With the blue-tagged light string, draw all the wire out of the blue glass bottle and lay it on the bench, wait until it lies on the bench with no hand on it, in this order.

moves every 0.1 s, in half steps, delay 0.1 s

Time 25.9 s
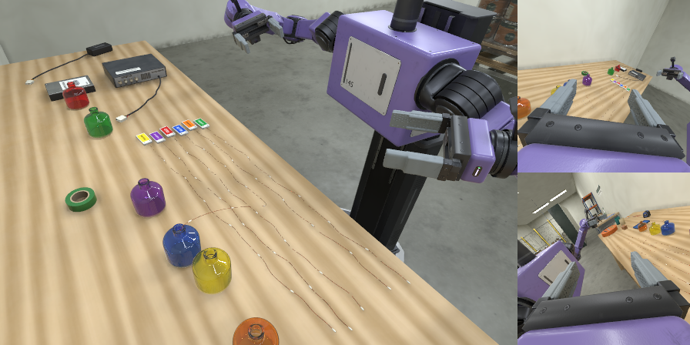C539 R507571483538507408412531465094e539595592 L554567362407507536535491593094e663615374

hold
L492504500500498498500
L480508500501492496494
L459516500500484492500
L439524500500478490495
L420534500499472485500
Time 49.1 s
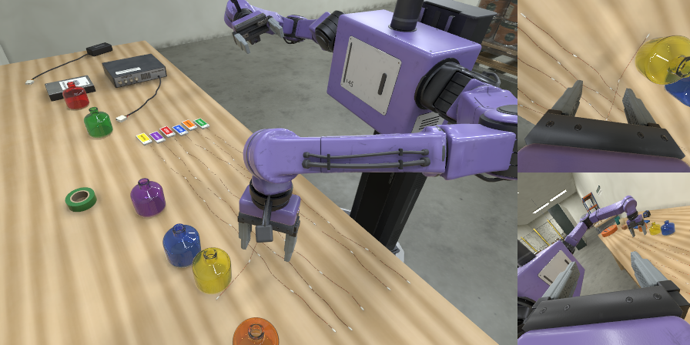C539 R507571483538507408412531465094e540595592 L508624349499600496405500531074e592558348

L512440539463500511500
L512444539465500511504
L511450537467500510500
L510458531474500507500
L508470522481500504500
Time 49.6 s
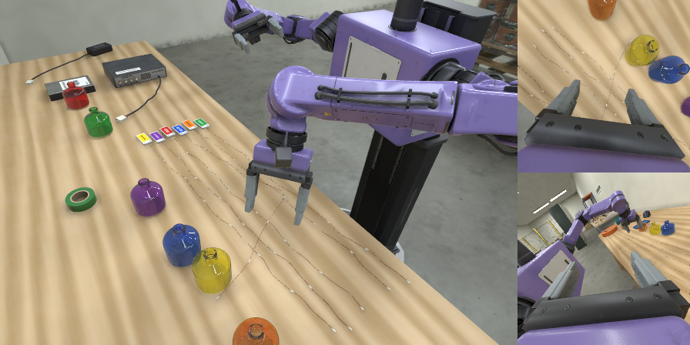C539 R507571483538507408412531465094e539595592 L511608358488593466405500531082e596549350

L505480513487500503500
L503490507
L500496502498500502503
L500498500500500500500
L500500500
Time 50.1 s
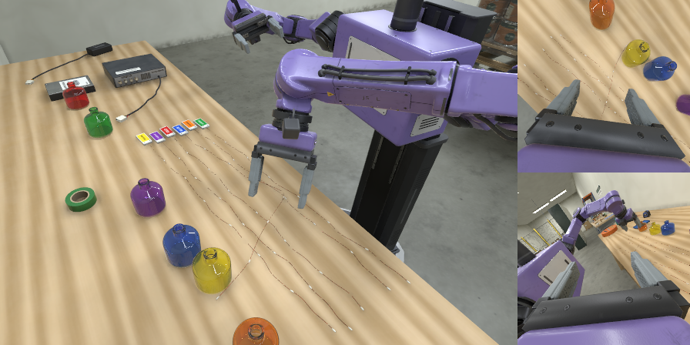C539 R507571483538507408412531465094e540595592 L512603362486589456405500531084e596545352

hold
hold
hold
hold
hold
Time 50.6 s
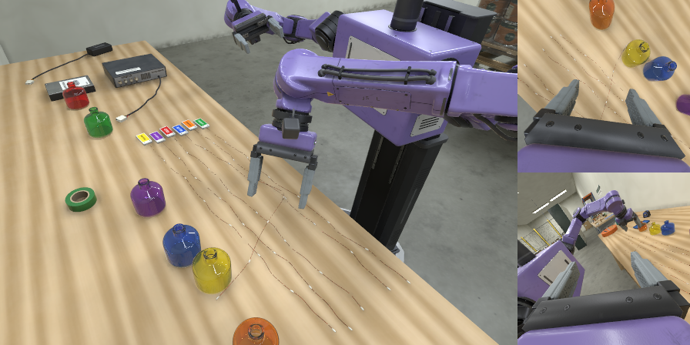C539 R507571483538507408411531465094e540595592 L512603362486589456405500531085e596545352

hold
hold
hold
hold
hold
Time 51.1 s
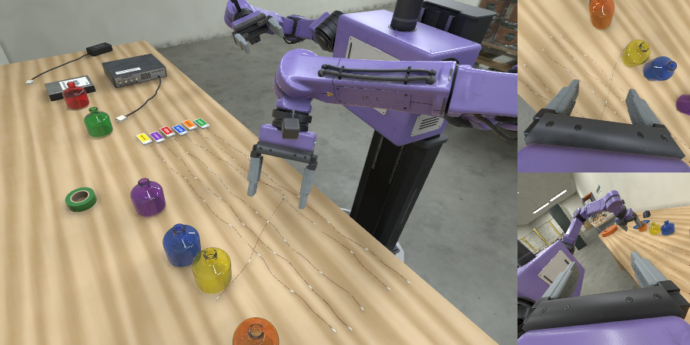C539 R507571483538507408411531465094e540595592 L512603362486589456405500531085e596545352

hold
hold
hold
hold
hold
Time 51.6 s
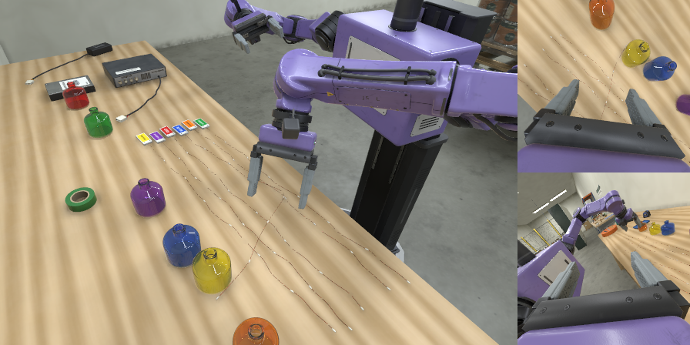C539 R507571483538507408411531465094e540595592 L512603362486589456405500531085e596545352

hold
hold
hold
hold
hold
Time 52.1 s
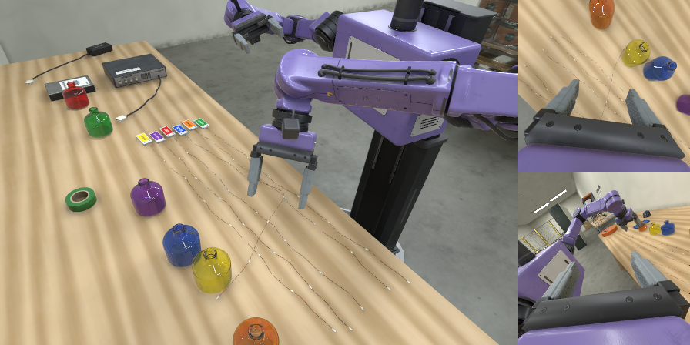C539 R507571483538507408411531465094e540595592 L512603362486589456405500531085e596545352

hold
hold
hold
hold
hold
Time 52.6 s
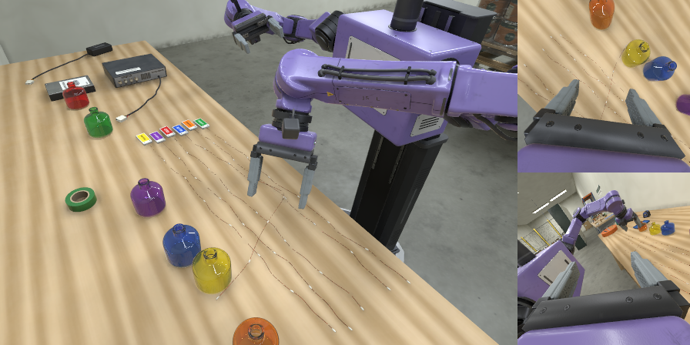C539 R507571483538507408411531465094e540595592 L512603362486589456405500531085e596545352

done
